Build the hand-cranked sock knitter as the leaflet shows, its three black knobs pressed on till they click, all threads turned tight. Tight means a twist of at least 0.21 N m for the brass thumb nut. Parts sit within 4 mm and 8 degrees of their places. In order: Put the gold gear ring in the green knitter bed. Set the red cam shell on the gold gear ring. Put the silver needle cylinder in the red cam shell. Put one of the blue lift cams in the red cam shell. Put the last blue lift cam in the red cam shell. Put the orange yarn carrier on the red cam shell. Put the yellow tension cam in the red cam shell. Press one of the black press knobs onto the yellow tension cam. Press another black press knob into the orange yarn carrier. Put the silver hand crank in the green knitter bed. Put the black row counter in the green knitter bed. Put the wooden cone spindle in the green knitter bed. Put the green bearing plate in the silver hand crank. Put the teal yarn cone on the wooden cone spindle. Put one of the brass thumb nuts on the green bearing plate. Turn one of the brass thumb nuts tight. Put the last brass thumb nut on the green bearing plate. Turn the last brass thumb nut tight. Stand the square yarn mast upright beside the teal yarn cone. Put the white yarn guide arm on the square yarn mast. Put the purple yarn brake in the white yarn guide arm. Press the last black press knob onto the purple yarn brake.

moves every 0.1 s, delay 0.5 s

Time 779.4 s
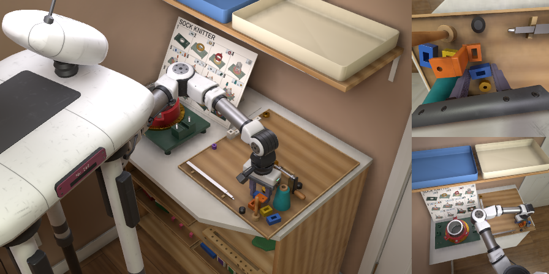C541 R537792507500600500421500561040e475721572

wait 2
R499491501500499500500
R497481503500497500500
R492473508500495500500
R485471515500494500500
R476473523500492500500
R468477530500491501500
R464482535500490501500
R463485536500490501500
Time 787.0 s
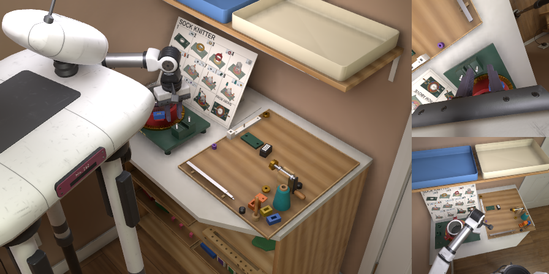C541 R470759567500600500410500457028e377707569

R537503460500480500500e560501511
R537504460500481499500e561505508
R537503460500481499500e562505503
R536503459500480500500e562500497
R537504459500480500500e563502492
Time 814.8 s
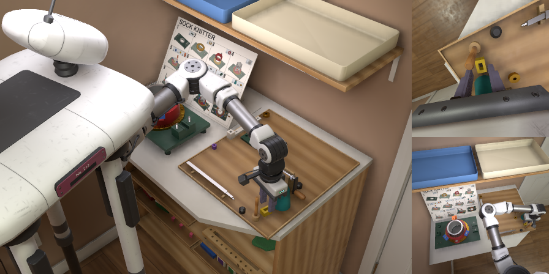C541 R541786492500600500449500586032e486712563

hold
hold
R500500499501500499469
hold
R500500500500500500500
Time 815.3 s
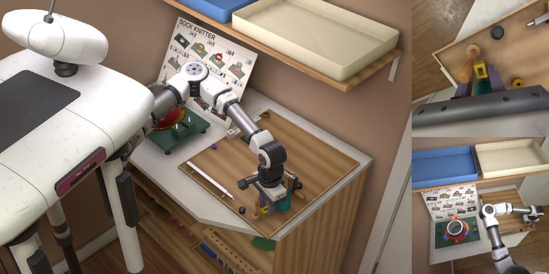C541 R541791493500600500450500587032e486715563

hold
hold
hold
hold
hold
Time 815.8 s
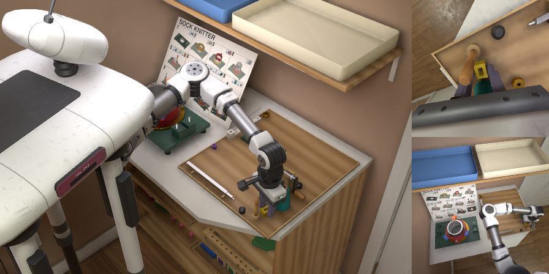C541 R541791492501600501450500587032e486715562

R499491500500498500500
R498481501500496500500
R494471506500492500500
R488467512500488500500
R479468521500485500500
R471473529500484500500
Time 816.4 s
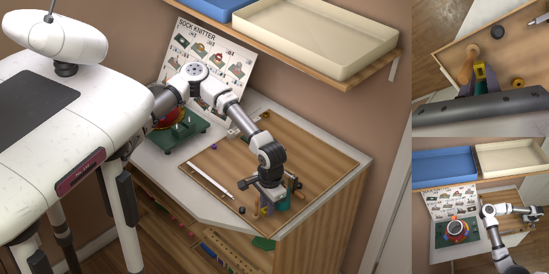C541 R541791493500600500450500586022e486715563

R465481534500483501500
R462487536500483501500
R462490537500483501500
R461491537500483500500
R462491537500482500500
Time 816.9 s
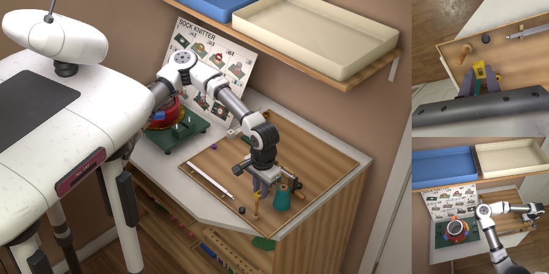C541 R534776499501600500434501575022e479707567

R462491537500482501500
R462491537500483501500
R462491537500483501500
R461491537500483501500
R462491537500483500500
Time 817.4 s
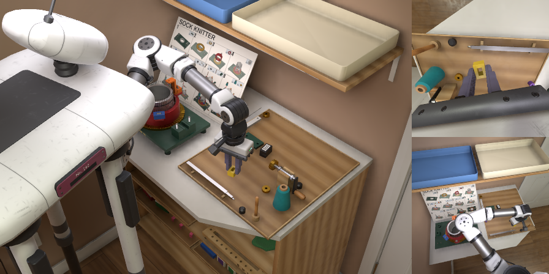C541 R514769518501600500414501551022e451701579

R462491536501483500500
R462491536501482501500
R462491537500482501500
R463490537500483500500
R462491537500483500500
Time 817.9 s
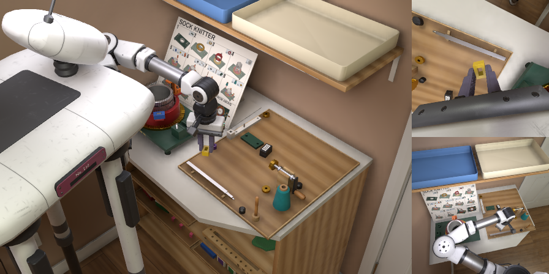C541 R493764537500600499402500521022e417699581

R462491537500483500500
R462491537500483501500
R463490537500482501500
R463490536500482501500e470499473
R463491536500483500500e474499474
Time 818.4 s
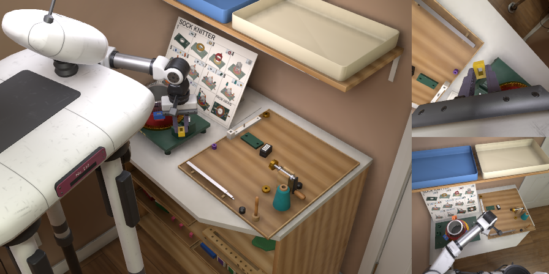C541 R472759556501600500401501489022e385700572

R465492535501484500500
R467493533501485500500
R471496529500487501500
R475500525500489501500
R481506519500490500500
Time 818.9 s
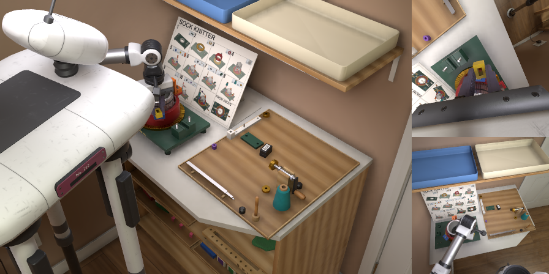C541 R452755575500600499409500458022e365702557

R486511513500492500500
R493512507
R498511502501499500500
R500507500
hold
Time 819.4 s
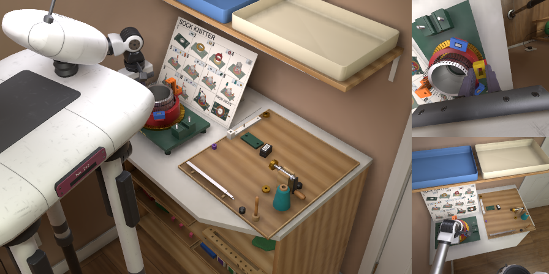C541 R435753590500600499422500437022e357703548

hold
hold
R500508501
R499515501500499500500
R499514501
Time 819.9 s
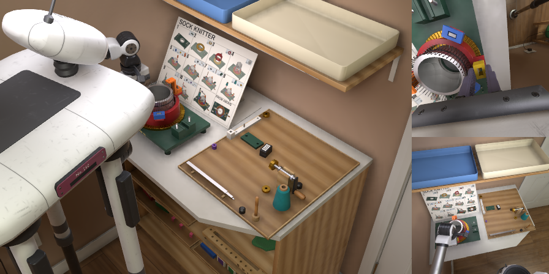C541 R433758592500600500426500433022e355706546

R499509501500500500500
R500506500
R500505500
R500503500
hold
hold
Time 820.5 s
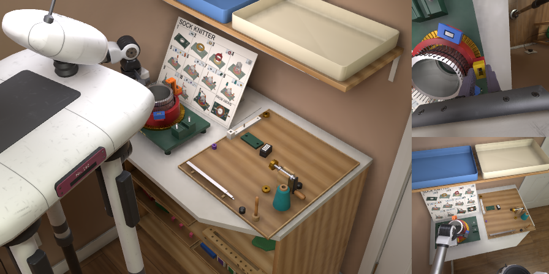C541 R432762593500600500426500433022e354708547

R500503500
R500507500
R500508500
R500506500
hold
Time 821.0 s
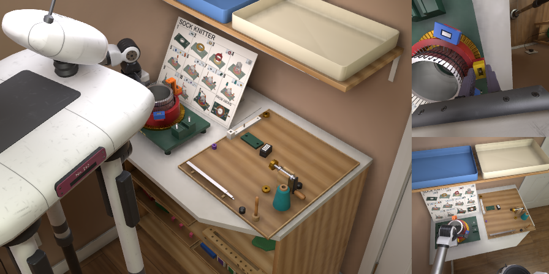C541 R432765593500600500426500433022e354709547

R500502500
hold
hold
R500502500500500500510
R500502500500500500508
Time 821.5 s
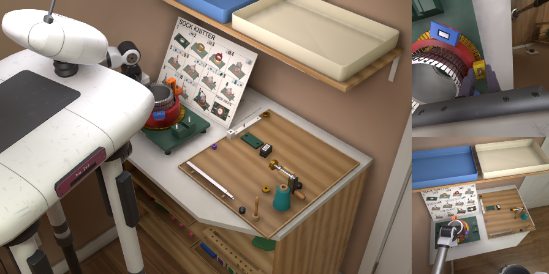C541 R432767593500600500426500433022e354710547

hold
R500502500
hold
hold
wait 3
R500493500
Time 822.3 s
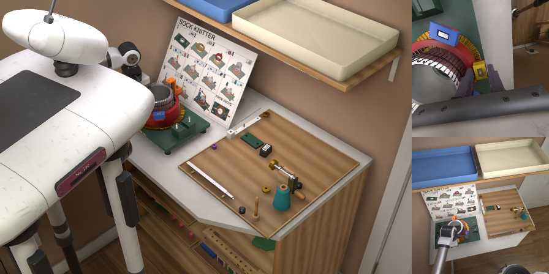C541 R432768593500600500426500433030e354711547

R500486500
R500481500
R500480500
R501478499
R503477497
R509476493
R516478488
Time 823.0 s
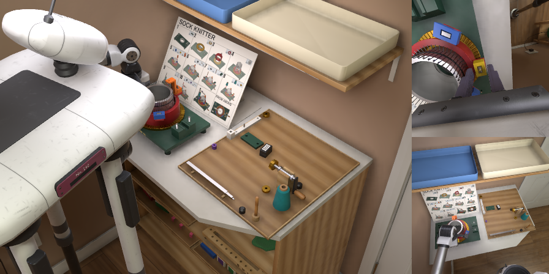C541 R432764593500600500426500433030e354709547

R525487479
R533497471
R538506467
R539511466e522489518
R538513465
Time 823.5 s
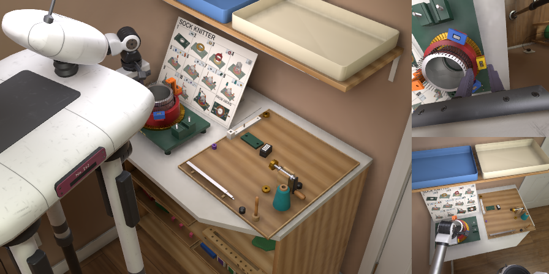C541 R435752591500600500426500433030e356704546

R537513464
R537514464e531508530
R536514464e536510531
R536514463e540502527
R535513462e545495523
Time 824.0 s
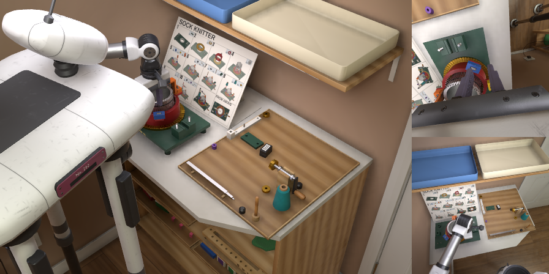C541 R454753575500600500426500433030e364697554

R535513461e550509527
R534514462e554511525
R534514462e557502518
R533513460e559494512
R532513459e561495507
